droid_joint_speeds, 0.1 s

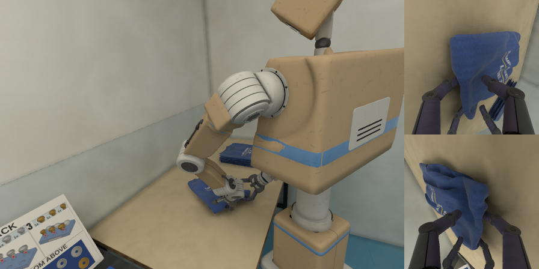R joints 46 5 -126 66 15 -44 -66, 390 -23 39, 63 31 -71, -74 0 -67, 36, tips 0 -26 146, 0 26 147. L joints 50 11 -131 75 16 -51 -63, 390 88 41, 65 -22 -72, 74 0 67, 36, tips 0 27 146, 0 -26 146. Torso joints 681. Base. Camera -330 598 692, 82 -47 -31, -52 -85 -9

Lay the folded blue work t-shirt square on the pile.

[-0.01, -0.01, 0.01, -0.02, -0.03, -0.07, -0.01, 0.71, 0.000, 0.000, 0.000, 0.000, 0.000, 0.000, -0.04, 0.16, 0.00, -0.02, 0.26, 0.32, -0.20, 0.71, 0.000, 0.000, 0.000, 0.000, 0.000, 0.000, 0.004, 0.000, 0.000, 0.00]
